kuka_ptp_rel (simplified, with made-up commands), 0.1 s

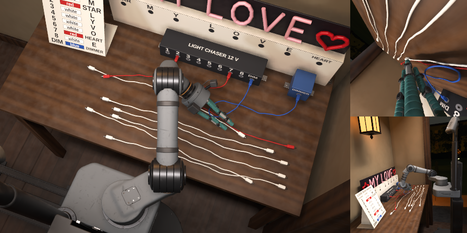R joints 42 -61 63 94 153 -86 95, 503 -223 46, -15 -85 -50, 10 49 -86, 26. Torso joints 740. Base. Camera -74 -238 1522, 34 14 -93, 35 -94 -1

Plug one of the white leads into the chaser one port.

PTP_REL {A1 0.36, A2 1.49, A3 0.33, A4 -0.67, A5 -0.01, A6 -0.02, A7 -0.41}
